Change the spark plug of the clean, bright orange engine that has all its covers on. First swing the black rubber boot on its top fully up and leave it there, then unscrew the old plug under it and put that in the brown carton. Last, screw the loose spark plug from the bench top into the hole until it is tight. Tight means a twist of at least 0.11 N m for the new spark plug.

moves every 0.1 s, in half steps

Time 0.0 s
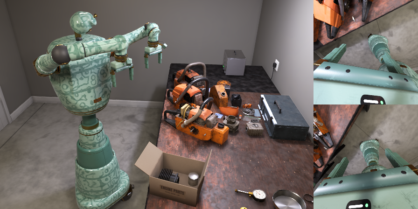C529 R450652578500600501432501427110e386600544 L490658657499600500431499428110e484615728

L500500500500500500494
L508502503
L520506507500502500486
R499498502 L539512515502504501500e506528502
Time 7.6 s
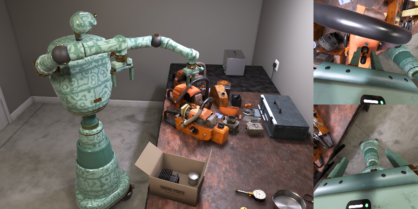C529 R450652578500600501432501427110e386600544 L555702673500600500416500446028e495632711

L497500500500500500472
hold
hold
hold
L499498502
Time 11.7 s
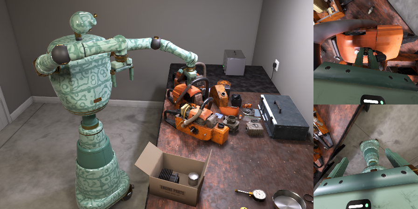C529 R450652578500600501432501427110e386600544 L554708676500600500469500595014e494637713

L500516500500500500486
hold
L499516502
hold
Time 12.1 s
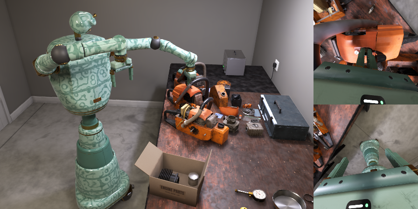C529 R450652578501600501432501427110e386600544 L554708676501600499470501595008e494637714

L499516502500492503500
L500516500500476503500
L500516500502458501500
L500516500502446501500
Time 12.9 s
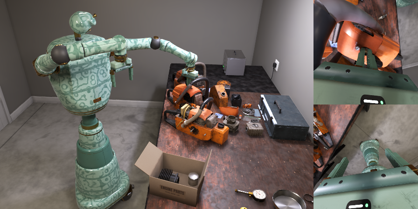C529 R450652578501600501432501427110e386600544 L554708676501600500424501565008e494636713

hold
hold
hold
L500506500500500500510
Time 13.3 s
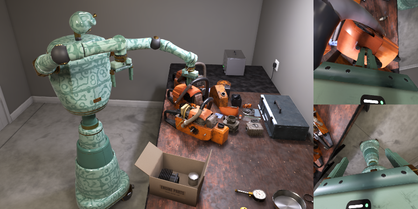C529 R450652578501600501432501427110e386600544 L554709676500600500422500562011e494636713

L500498500500506500505
L498492499499538502500
L500490497499574502500e500494500
L497490498500592503500
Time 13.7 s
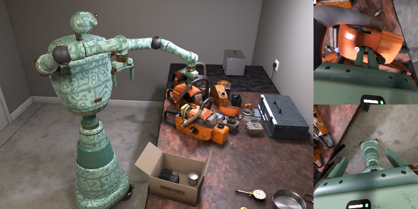C529 R451652578500600501432501427110e386600544 L555708676500600500449500586013e494636714

L492488497500598503500
L496494499500598500500
L500498500500596500500
L502496501500594503500
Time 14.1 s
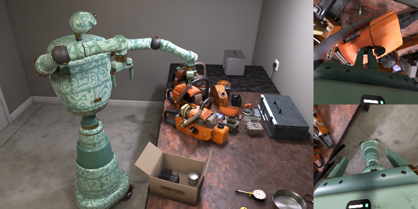C529 R450652578500600501432501427110e386600544 L554707676500600500519500598013e494637714

L500496503500594503500
L497498500500596500500e502498501
L497500500500580500487
L500500500500510500500
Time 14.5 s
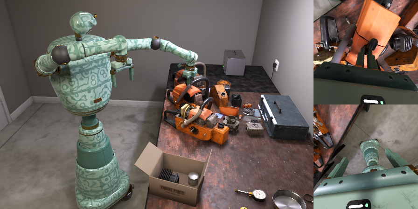C529 R450652578500600501432501427110e386600544 L554706676500600500571500571009e494637714

L500502500498432499500
L500502500498394499500
L500502500498388499500
L500502500500388497500
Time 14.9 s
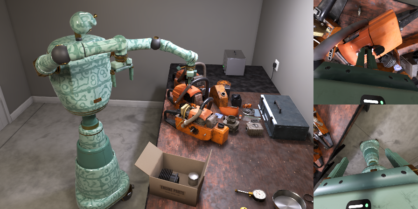C529 R450652578500600501432501427110e386600544 L554706676499600500504500600008e494637714

L500502500500388497500e500490500
L500502500500388497500
L500502500501388496500
L500500500501388496500
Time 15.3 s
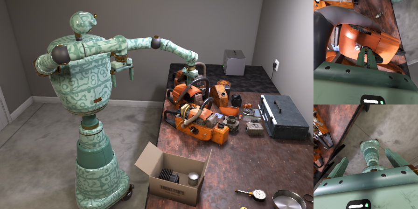C529 R450652578500600501432501427110e386600544 L554706676499600499428500569008e494636713

L500500500501390496500
L500500500501390496500e503490500
L500500500502388497500
L500500500502390497500
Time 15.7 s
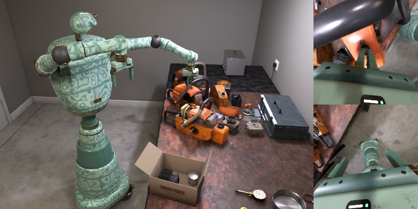C529 R450652578500600501432501427110e386601544 L554706676499600499400499494008e494634713

L500500500502390497500
L500500500502390497500
L500500500502388497500e498488499
L500500500502388497500
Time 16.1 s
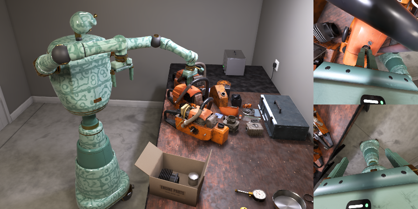C529 R450652578500600501432501427110e386600544 L554706676499600499438499422008e494633713

L500500500501390498500
L500500500501390498500
L500500500502390497500
L500500500502390497500
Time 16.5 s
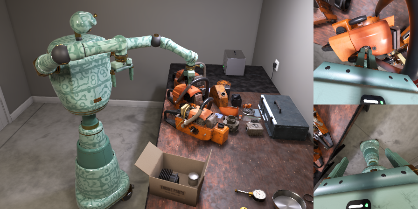C529 R450652578500600501432501427110e386600544 L554706676499600499505499400008e495632713

L500500500501390498500
L500500500502390497500
L500500500502388497500
L500500500501390498500
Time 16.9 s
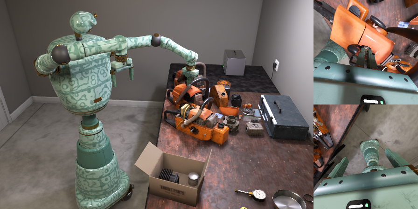C529 R450652578500600501432501427110e386600544 L554706676499600499584500445008e495631712

L500500500502390497500
L500500500502388497500
L500500500501396498500
L500500500501436498500
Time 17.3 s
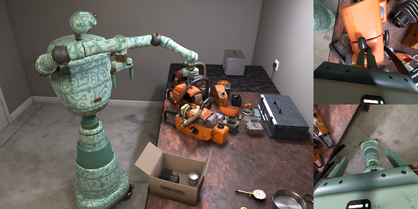C529 R450652578500600501432501427110e386600544 L554706676499600499599501513008e495630712

hold
hold
L500500500503500500500
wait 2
L500498500503546500510
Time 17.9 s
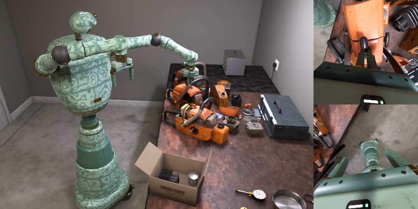C529 R450652578500600501432501427110e386600544 L554706676499600499598501518008e495630712

L500496500503592500505
L500496500503608500500
L497498500502608501500
L499498502502610501500
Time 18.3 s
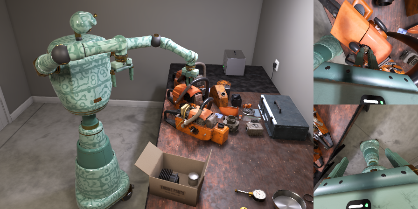C529 R450652578500600501432501427110e386600544 L554706676500600500581500442013e495632713

L499500502500608500500
L499500502499608502500e502502501
L500498500502608501500
L500498500502608501500
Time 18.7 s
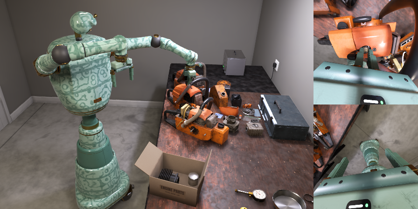C529 R450652578500600501432501427110e386600544 L554706676500600500513500401013e494633713

L498500499502610501500
L500500500499610502500
L499498502499610502500
L499498502502608501500
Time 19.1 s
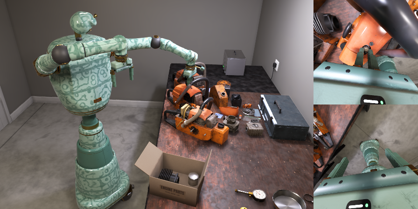C529 R450652578500600501432501427110e386600544 L554706676500600500436500423013e494635714

L498500499502610501500e502502497
L498500499502610501500
L500498500500610500500
L499498502499610502500
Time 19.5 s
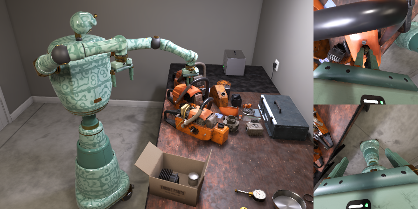C529 R450652578500600501432501427110e386600544 L554706676500600500400500495013e494636714

L499500502500610503500
L499500502502608501500e501502498
L498498499500608500500
L498500499500610500500
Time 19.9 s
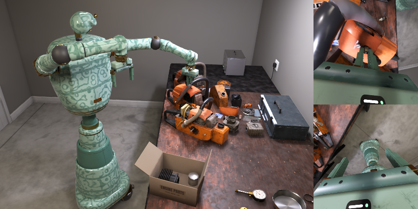C529 R450652578500600501432501427110e386600544 L554706676500600500428500569013e494637714

L499502502502608501500
L499502502502610501500
L500502500499594502487e501500498
L500502500500518500500
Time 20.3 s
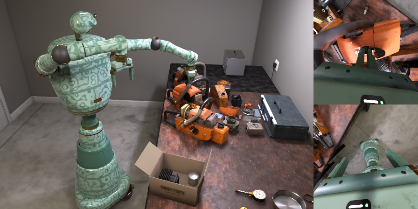C529 R450652578500600501432501427110e386600544 L554706676500600500489500599009e494638714

L500500500500436497500
L500500500498396499500
L500500500500388497500
L500500500500390497500
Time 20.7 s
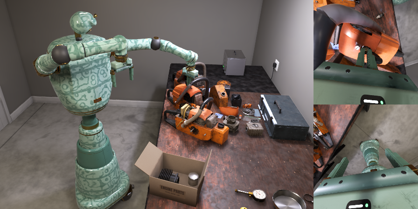C529 R450652578500600501432501427110e386600544 L554706676499600500432500573008e494638714

L500500500500390497500e500490500
L500500500500388497500
L500500500501390496500
L500498500501388496500
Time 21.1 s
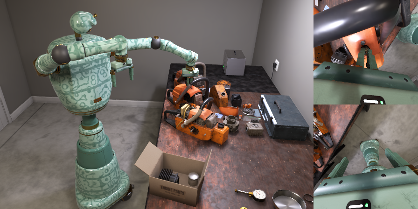C529 R450652578500600501432501427110e386600544 L554706676499600499401499488008e494636714

L499498502501390496500
L499498502502392497500
R497498500 L499498502502390497500e501488498
L499498502502388497500
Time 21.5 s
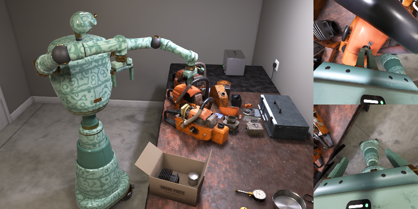C529 R450652578500600501432501427110e386600544 L554706676499600499442499418008e494635714

L499498502502390497500
L499498502502392497500
L497498500502390497500
L497498500502390497500
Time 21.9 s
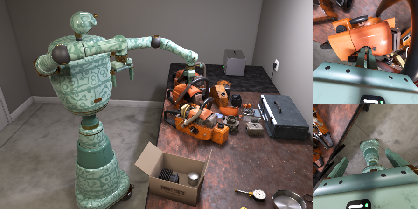C529 R450652578500600501432501427110e386600544 L554706676499600499521500402008e494634713

L498498499502390497500e500486497
L498498499502390497500
L498498499502390497500
L498498499502390497500
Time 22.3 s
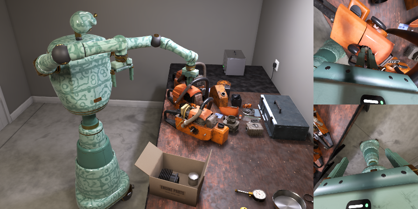C529 R450652578500600501432501427110e386600544 L554706676499600499586500449008e495632713

L498498499502388497500
L498498499502388497500e501488498
L498498499502396497500
L498498499502436497500
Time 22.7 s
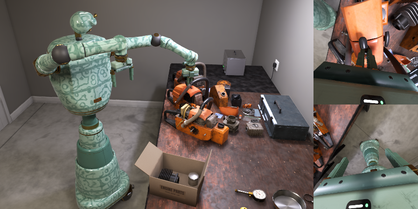C529 R450652578500600501432501427110e386600544 L554706676499600499597501524008e495631712

L498498499501478498500
hold
hold
L498496499501548498510
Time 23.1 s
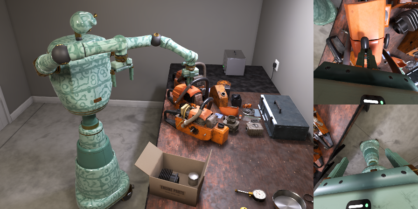C529 R450652578500600501432501427110e386600544 L554706676499600499597501524008e495630712

L498496499503594500505
L498496499503612500500
L500498500500612500500e503502500
L502500501500610500500
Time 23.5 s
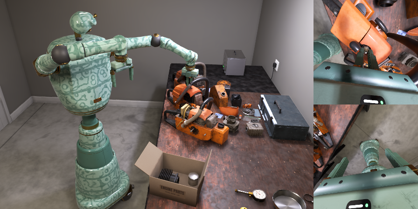C529 R450652578500600501432501427110e386600544 L554706676500600500584500445013e495632713

L502498501502610501500
L499498502502610501500
L497498500500610503500
L497500500500610503500
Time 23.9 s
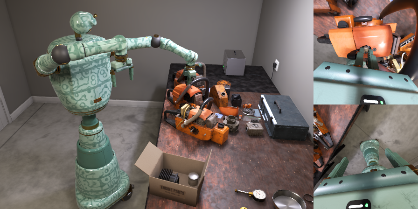C529 R450652578500600501432501427110e386600544 L554706676500600500516500401013e494633713

L500500500500610500500
L500500500500612500500e502502501
L499498502502610501500
L500498500502612501500
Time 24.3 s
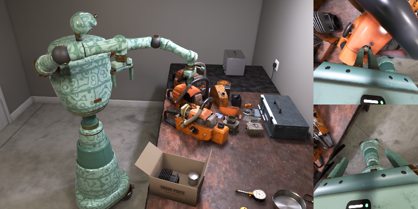C529 R450652578500600501432501427110e386601544 L554706676500600500437500422013e494634714

L498498499500612503500
L497500500500610503500
L499500502500610500500
L500500500500610500500e499502502
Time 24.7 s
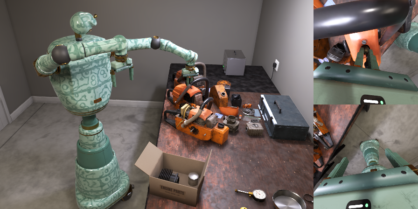C529 R450652578500600501432501427110e386600544 L554706676500600500400500494013e494636714

L500498500502610501500
L498498499502610501500
L499500502500610503500
L499500502500610503500
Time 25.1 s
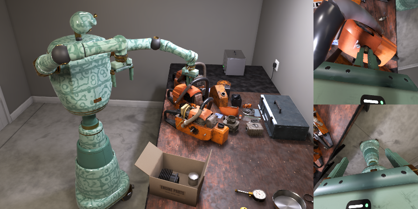C529 R450652578500600501432501427110e386600544 L554706676499600500428500570013e494637714

L500500500500612500500e498500503
L498500499500610500500
L499500502500596500487
L499502502500518500500
